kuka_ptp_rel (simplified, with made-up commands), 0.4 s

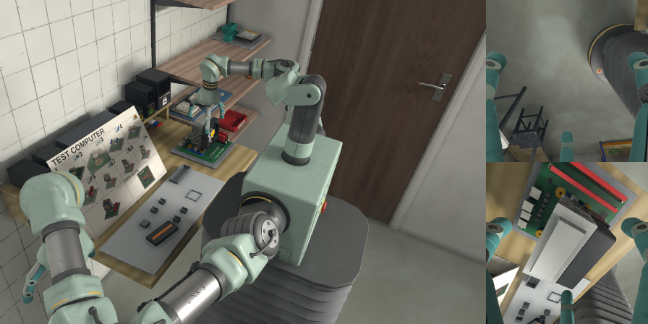R joints 104 67 -109 85 -115 100 -13, 490 -489 161, 3 0 -100, -100 2 -3, 135, tips 0 -76 146, 65 38 146, -65 38 147. L joints 139 80 -114 119 -124 138 -85, 329 427 307, -1 0 -100, 30 -95 0, 142, tips 0 82 147, 71 -41 147, -71 -41 147. Torso joints 367. Base. Camera -89 765 1011, 24 -76 -60, -92 -38 12

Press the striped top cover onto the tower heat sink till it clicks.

R: PTP_REL {A1 1.64, A2 -0.21, A3 0.01, A4 -0.22, A5 -0.44, A6 2.18, A7 -1.06}
R: GRIP(134.7)
